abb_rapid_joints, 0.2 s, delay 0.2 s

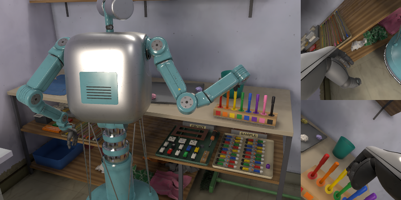R joints -23 24 86 105 85 -81 -42, 201 -627 919, 37 0 -93, 91 -20 36, 0, tips 21 44 80, 16 53 126, 6 44 75. L joints -45 24 -1 104 10 -27 15, 110 324 563, -26 0 -97, -97 0 26, 46, tips 15 -16 124, 21 -77 125, 4 -77 125. Torso joints 269. Base. Camera -1258 -467 1456, 91 19 -38, 19 -98 -4
T_ROB_R: MoveAbsJ [-22.8,23.6,86.5,104.6,84.7,-81.4,-41.9], vmax, fine, tool0;
T_ROB_R: g_MoveTo 0.0;
T_ROB_R: Set_thumb [21.4,43.9,80.3];
T_ROB_R: Set_index [16.3,53.4,126.1];
T_ROB_R: Set_middle [6.2,43.6,74.6];
T_ROB_L: MoveAbsJ [-45.1,23.8,-1.4,104.5,9.5,-27.4,14.9], vmax, fine, tool0;
T_ROB_L: g_MoveTo 46.4;
T_ROB_L: Set_thumb [15.1,-16.0,124.3];
T_ROB_L: Set_index [21.1,-77.4,125.4];
T_ROB_L: Set_middle [4.3,-77.4,125.0];
Set_torso [269.4];
Set_base [0.0,0.0,0.0];

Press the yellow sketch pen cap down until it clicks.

T_ROB_R: MoveAbsJ [-23.4,24.5,86.2,104.9,84.0,-82.3,-39.9], vmax, fine, tool0;
T_ROB_R: Set_thumb [21.4,44.0,80.0];
T_ROB_R: Set_index [19.3,35.7,119.2];
T_ROB_R: Set_middle [6.2,43.6,74.5];
T_ROB_L: MoveAbsJ [-45.2,23.8,-1.3,104.7,9.4,-27.5,14.9], vmax, fine, tool0;
T_ROB_L: Set_thumb [15.3,-16.2,124.4];
T_ROB_L: Set_index [21.0,-77.6,125.4];
T_ROB_L: Set_middle [4.3,-77.3,125.1];
